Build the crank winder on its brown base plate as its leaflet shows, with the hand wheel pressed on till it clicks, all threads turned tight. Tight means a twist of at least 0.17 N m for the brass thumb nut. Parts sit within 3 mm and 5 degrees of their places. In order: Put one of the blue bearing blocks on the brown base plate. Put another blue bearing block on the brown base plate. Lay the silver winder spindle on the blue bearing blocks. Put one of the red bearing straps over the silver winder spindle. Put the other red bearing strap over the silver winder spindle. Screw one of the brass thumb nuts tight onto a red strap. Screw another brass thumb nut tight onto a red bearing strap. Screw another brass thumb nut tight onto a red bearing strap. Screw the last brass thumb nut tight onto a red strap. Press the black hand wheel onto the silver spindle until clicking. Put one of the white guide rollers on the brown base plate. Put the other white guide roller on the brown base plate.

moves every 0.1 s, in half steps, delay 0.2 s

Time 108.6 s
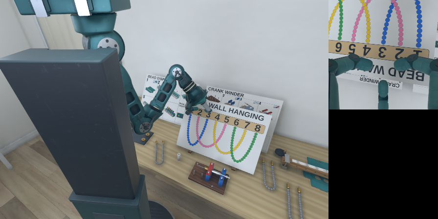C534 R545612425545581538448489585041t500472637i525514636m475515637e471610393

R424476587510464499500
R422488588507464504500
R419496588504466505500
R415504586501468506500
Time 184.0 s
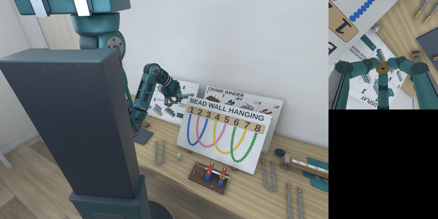C534 R509617445509592538401505514020t500481652i515508652m483510652e459612389

R593488431490512489500m508494496
R590494424489512491500m508494496
R588500420486512492500m508494496
R584512418484512495500m508494496
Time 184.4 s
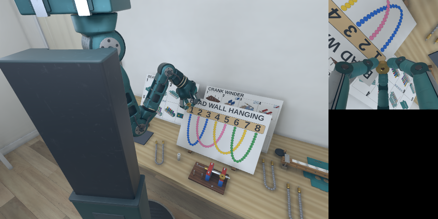C534 R532613429520593530404513523020t500481652i515508652m483510652e466611391

R581524419484510499500t500506498m508494496
R576540420485508502500m507494496
R569552420482508506500m507494496
R559566421483506508500m507494496
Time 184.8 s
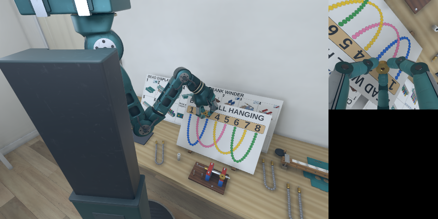C534 R549617411523595519406517528020t500481652i515508652m483510652e473610389

R552574424485504512500m507494496
R542582425487504513500m507494496
R535584425489504514500m507494496
R524580428492504514500m507494496
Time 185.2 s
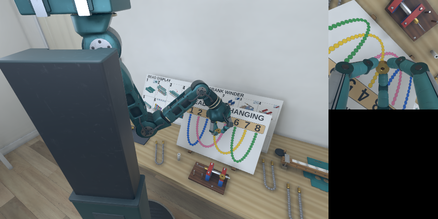C534 R560628396517598509406514530020t500481652i515508652m483510652e478609386

R517574431493504512500m507494496
R509568440494504510500m507493496
R504560448495504508500m507493496
R499552460497502508500m507493496
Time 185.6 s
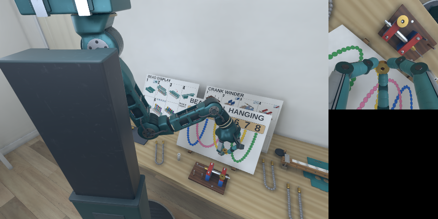C534 R566647378506600502406505532020t500481652i515508652m483510652e482608382

R499544468m507493496
R499534483499500502500m507493496
R499526494t500505498i497497498m504495498
R498514499i497497498m504495498
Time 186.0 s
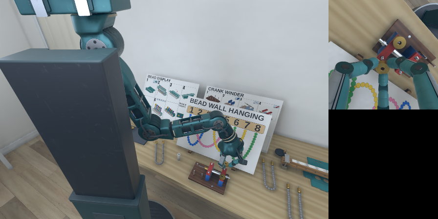C534 R566657370501600500406501533020t500481652i515508652m483510652e483607380

Ri497497498m504495498
Ri497497498m505495497
Ri497497498m505495497
R502500501i497497498m505495497
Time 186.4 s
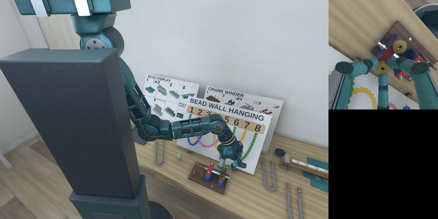C534 R566660370501600500406501533021t500481652i515509652m483510652e483608380

R502502504i497497498m505495497
R504502505501500498500i497497498m505495497
R504504505i497497499m505495498
R501504503i497497499m505495498
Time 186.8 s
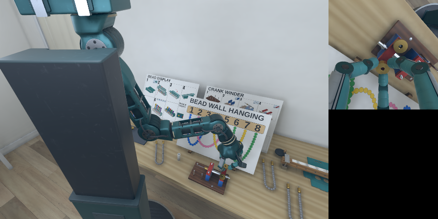C534 R566660370501600500406501534021t500481652i515509652m483510652e483608380

R499504502i497497499m505495498
R498506499i496497498m505495497
R500506500i496497498m505495497
R500506500i497497498m505495497
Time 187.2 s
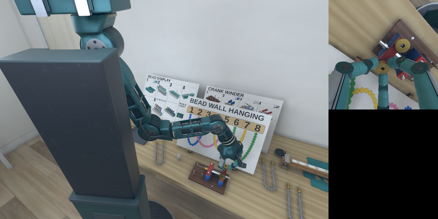C534 R567661371502600500406502534021t500481652i515509652m483510652e483608380

R500504500i497497498m505495497
R500504500i497497498m505495497
R500504500i497497498m505495497
R500504500502502501500i497497499m505495498
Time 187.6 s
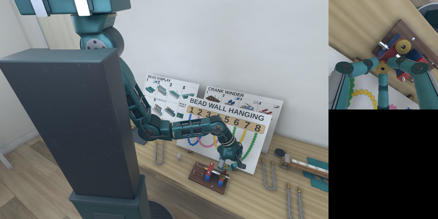C534 R567662371502600500406501533021t500481652i515509652m483510652e483608380

R500502500499512502500i497497499m505495498
R500500500498526503500i497497499m505495498
R500502500498558503500i497497498m505494497
R498502499499590502500i496497498m505494497
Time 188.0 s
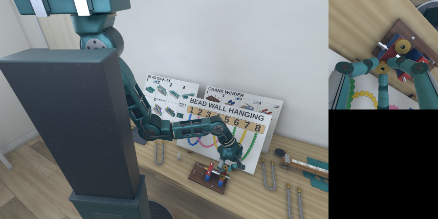C534 R566663371501600500408501539021t500482652i515509652m482510652e483607380

R500500500500608500500t500505498i496496498m506494497
R500500500500612500500t500506498i495496498m506493497
R501500498500612500500t500507497i495495497m507493496
R501500498499610502500i494495497m508493496
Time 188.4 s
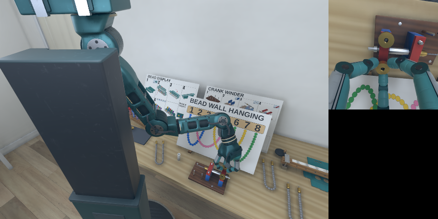C534 R566663371500600500450500586021t500482652i515509652m482510652e490605383

R501500498499610502500i494495497m508492496
R501500498500610500500i494495497m508493496
R501500498500612500500i494495497m508493496
R502500497502604501500i493495497m508493496
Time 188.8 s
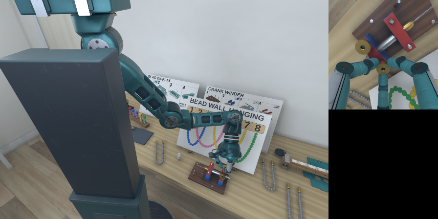C534 R566663371500600500527500596020t500482652i515509652m483510652e504596384

R500500496502566501500t500505498i493495497m508493496
R500500496502526501500i493495496m507493496
R501500498i492494495m507493496
Ri492494495m507494496
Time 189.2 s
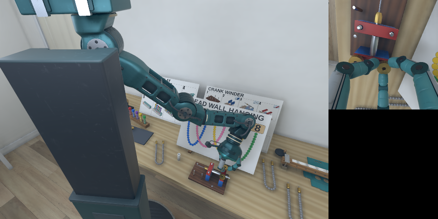C534 R566663371500600499576501565020t500483652i516509653m483510652e516585382

Rt500503498i494496497m505495497
R499498497501490498500t500501499i498499499m502498499
R499498497501472498500t500499500i500500501m499500500
R501498498503436499500t500498500i501500500m499501500
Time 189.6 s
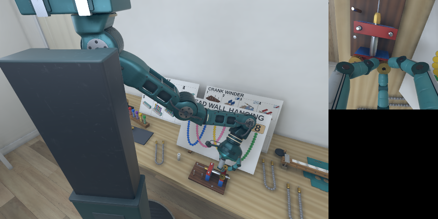C534 R566663371499600500576501565021t500483651i516509652m483510652e517584382

R500500500503404499500i501500500m498501500
R497500501500388500500t500497500i501501499m498501500
R497500501498384499500t500497500i502501499m498501500
R499500502499384497500m498501500
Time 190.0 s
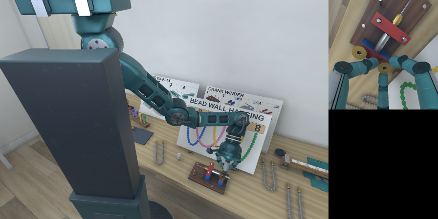C534 R566662370499600501544500590024t500481651i519511653m482511652e510592383

R500502500501384498500
R500500500501384498500
R500500500501384498500t500500501i498499500m502499500
R502500501501386498500t500503501i496498500m504498500
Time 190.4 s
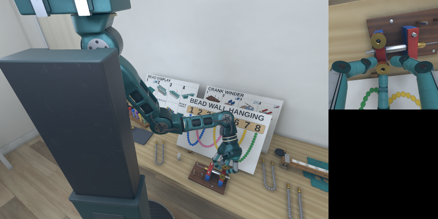C534 R566662370499600500463500593029t500478651i520512652m479512652e494603383

R503500499501394498500
R503498499500440496500t500504500i496498500m504497500
R500500500502496497500t500500499i496498500m500500499
R499502502503550499500i496498500m500500499
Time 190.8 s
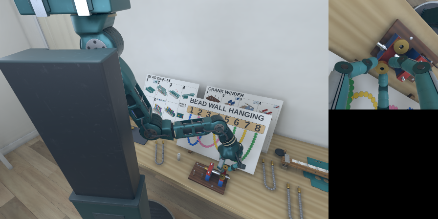C534 R566662370499600499405500531025t500480653i517510652m481511653e485607380

R499502502502588501500t500499500i496498500
R502500501500608500500i496498500
R502498501500614500500t500502499i497498498m504498498
R502498501499618502500t500505498i493496496m508495497
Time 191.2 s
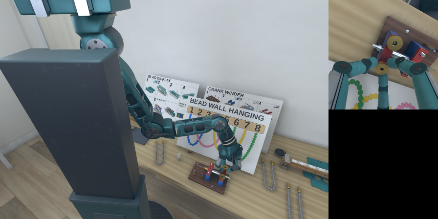C534 R566662370500600500425500567023t500479652i514508653m480511652e486606381

R504500500499618502500t500508496i489494493m512493494
R506498499499616502500t500507497m512493495
R504498498499616502500m511494495
R505498496499616502500
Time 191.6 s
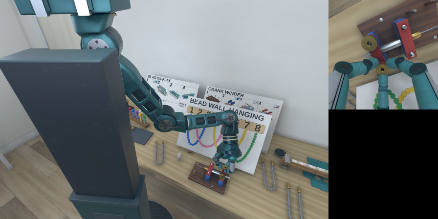C534 R566663371500600500499500600020t500482651i513508652m482511652e498600384

R503498495499614502500t500504498i491495495m509495496
R501496494499570502500t500502499i496498498m504498499
R501496494500514500500t500499500i499500500m499500500
R501498494502454501500i500500499m499501500
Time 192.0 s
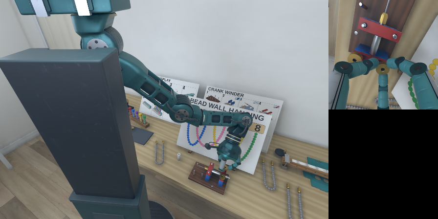C534 R566663371500600500565500576020t500482651i514508652m482510652e514588383

R500500496502412501500t500498500i500500499m498501500
R498500499500390500500t500498500i499500499m497502500
R498500499500384500500m499501500
R498500499500384500500i498499499m501500500
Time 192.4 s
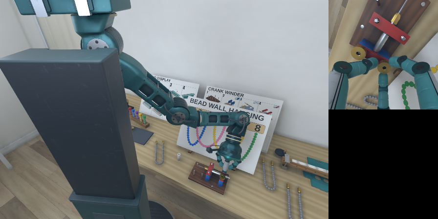C534 R567662370500600500547500588024t500481651i518510653m481511652e511591383

R498500499500384500500
R497500501501384498500i498499499
R497500501501386498500t500499501i499499500m500500501
R498502499501388498500t500502501i500500501m499501500
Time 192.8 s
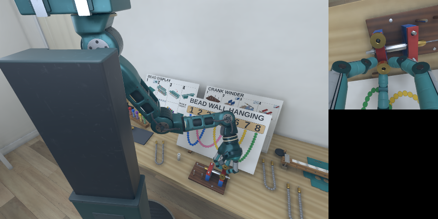C534 R566662370499600500457500590026t500479651i517510652m480511652e495602383

R498500499499390497500i501500500
R500500500499430497500t500504500
R500500500501484498500t500499500i499499499
R499502502502540501500t500503499i495497498m504498499
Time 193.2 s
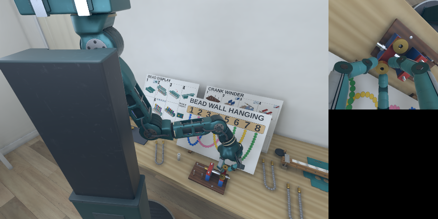C534 R566662370500600499406500533025t500480652i517510652m480512652e484607380

R499502502502582501500t500506497i491495496m509495497
R501500503500606500500t500509496i489494495m511494495
R502500501500614500500m509495496
R503500499500616500500t500507497
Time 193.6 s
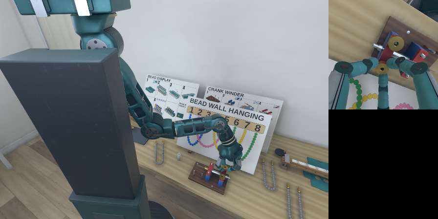C534 R566662370500600500423500564021t500481652i514508651m482511652e486607381

R503498499499616502500
R503498499499616502500
R504500498499616502500
R503498495499616502500
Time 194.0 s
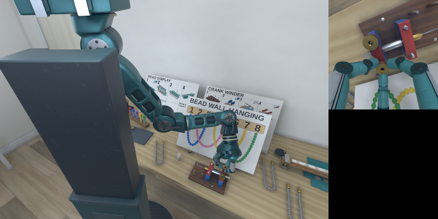C534 R566663371500600500495500600020t500482651i514508651m482510651e498601384

R503498495502616501500
R501498494502588501500
R501498494501544503500
hold
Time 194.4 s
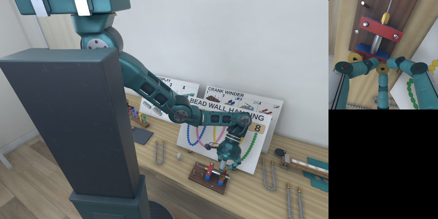C534 R566663371500600500563500578020t500482651i514508651m482510651e513589383

R500498496500502500500
hold
hold
R501498494500498500500t500505498m508496497
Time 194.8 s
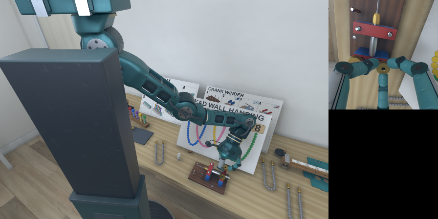C534 R566662371500600500577500564020t500482651i515508652m482510651e517585382

R501500494500488500500t500502499i495497498m504498499
R502500497500472500500t500499500i499500500m499500500
R501500498503438499500i501500500
R501502498503404499500t500498500m498501500
